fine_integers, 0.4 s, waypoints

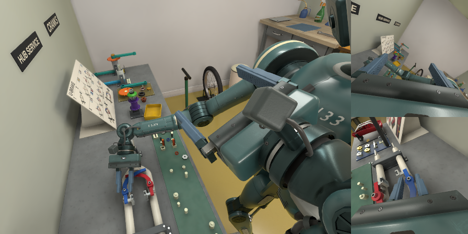R 597 -62 900, 3 83 -56, 100 -4 0, 30. L 338 69 1357, 38 -92 -7, -85 -37 38, 110. Base. Camera 403 309 1518, -1 -77 -63, -100 6 -5
59732,-6216,89955,-16712,-16103,-8860,3022,33812,6923,135744,16440,-6858,11696,11000,0,0,0

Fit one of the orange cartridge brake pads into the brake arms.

59688,-6159,90573,-16718,-16096,-8853,3022,33816,6925,135743,16440,-6858,11695,11000,-8,-6,1
